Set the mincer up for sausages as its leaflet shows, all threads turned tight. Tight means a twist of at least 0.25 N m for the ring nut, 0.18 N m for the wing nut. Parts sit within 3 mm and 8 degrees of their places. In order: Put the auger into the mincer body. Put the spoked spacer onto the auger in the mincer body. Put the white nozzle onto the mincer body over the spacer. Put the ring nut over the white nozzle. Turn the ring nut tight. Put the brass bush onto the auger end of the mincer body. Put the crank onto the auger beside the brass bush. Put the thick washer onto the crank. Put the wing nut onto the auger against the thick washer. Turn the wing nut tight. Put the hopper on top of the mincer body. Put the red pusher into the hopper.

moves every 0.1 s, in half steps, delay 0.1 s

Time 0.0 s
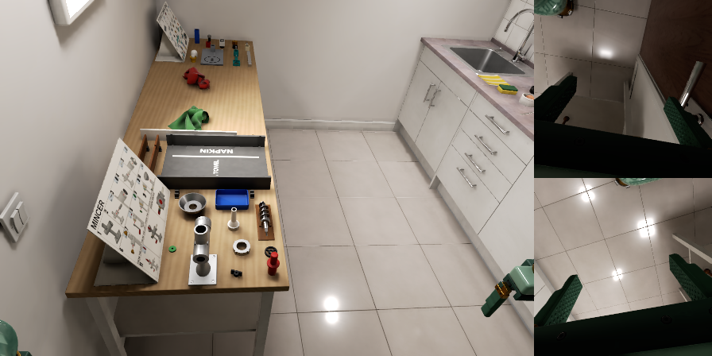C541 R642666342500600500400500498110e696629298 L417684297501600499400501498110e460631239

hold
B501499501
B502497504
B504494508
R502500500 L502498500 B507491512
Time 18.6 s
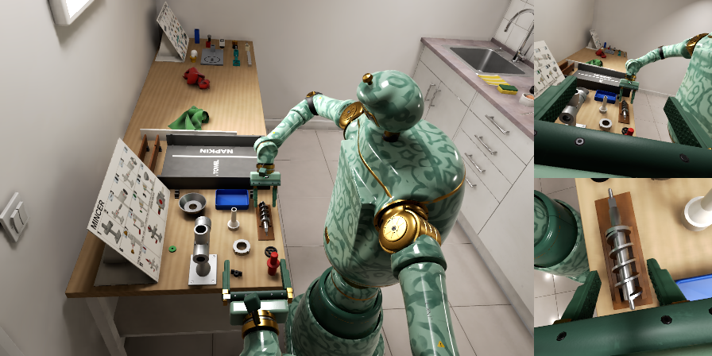C541 R517746488504585447400500491059e562675566 L507666366491500600600500509110e583656297

R500522500500502500500
R500510500
hold
hold
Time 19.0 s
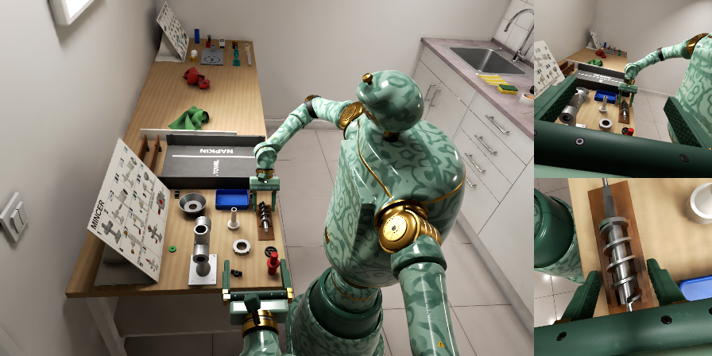C541 R517751488504585447400500492058e562677565 L507666366491500600600500509110e583656297

R502500500500500500460
R502500500500500500460
R500500500500500500460
hold
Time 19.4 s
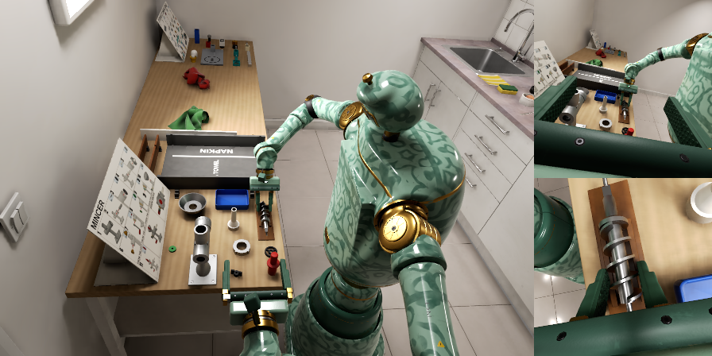C541 R517751488504585447400500492035e562677565 L507666366491500600600500509110e583656297

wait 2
R500490500
R500476500
R498448500
R490422501
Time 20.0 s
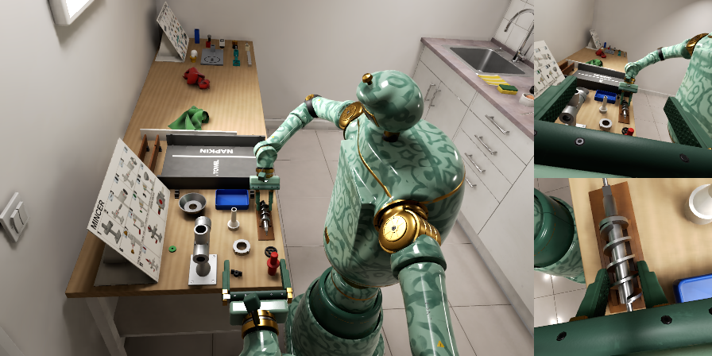C541 R517748488504585447400500492036e562675566 L507666366491500600600500509110e583656297

R472408504
R450406504
R425418504
R407432502
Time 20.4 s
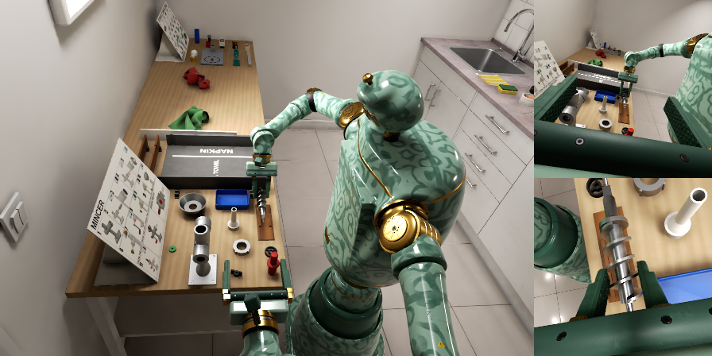C541 R511731489504585447400500492036e560670566 L507666366491500600600500509110e583656297

R398448499
R394460497
R390472493
R387484486
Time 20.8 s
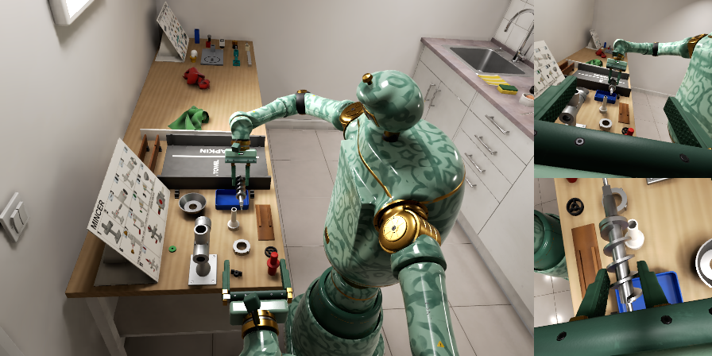C541 R490719489505584447400501492036e547671560 L507666366491500600600500509110e583656297

R390498475502500502500
R401510465
R429518460
R461522461
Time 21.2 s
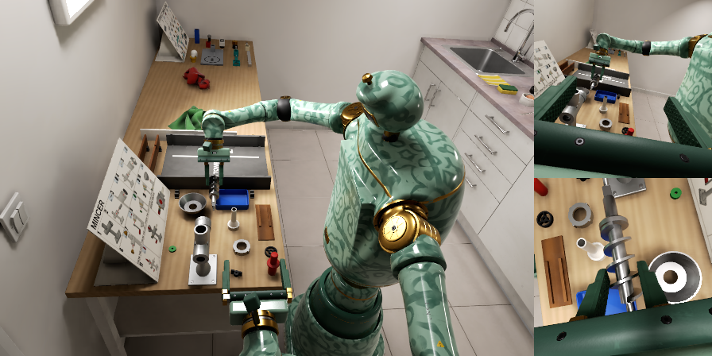C541 R468718484505585447400501491036e530672545 L507666366491500600600500509110e583656297

R484516475500500502500
hold
hold
hold
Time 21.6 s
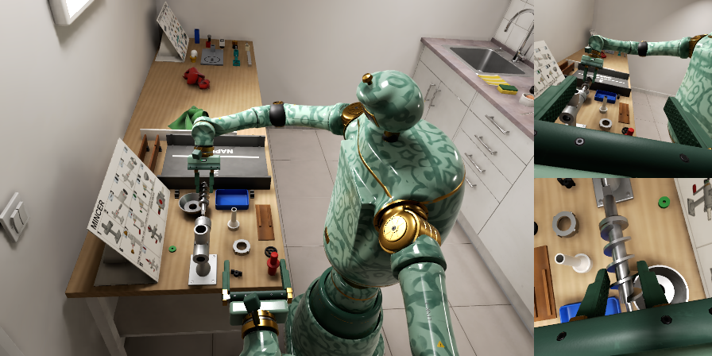C541 R462722479504585447400500491036e525673538 L507666366491500600600500509110e583656297

hold
R505498492498500500500
R505496484
R507494468496500500500
R506494454
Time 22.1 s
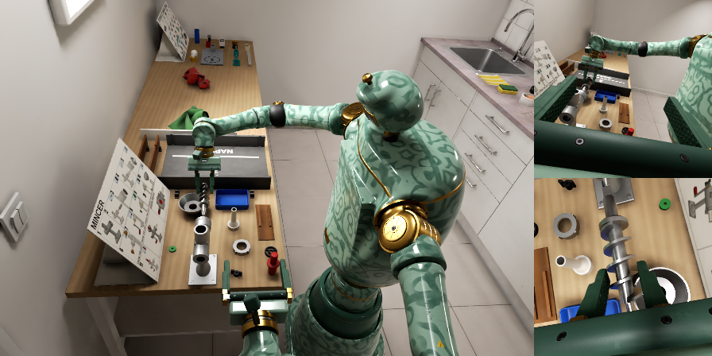C541 R463722477505585447400500491036e525674538 L507666366491500600600500509110e583656297

R507498446
R507498444
R507496444
R505496446
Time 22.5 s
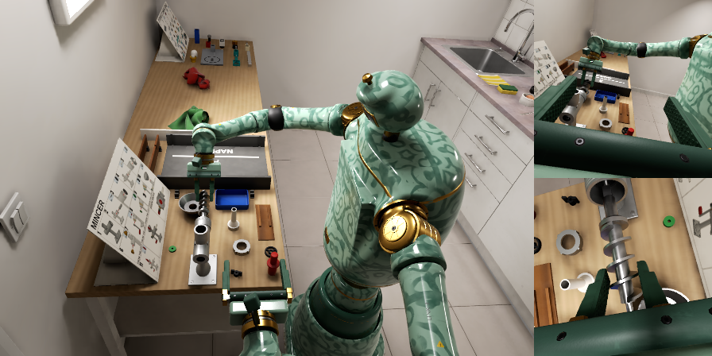C541 R464721465505584446400500491036e522675532 L507666366491500600600500509110e583656297

R504496450
R506496456
R504496472
R501498488
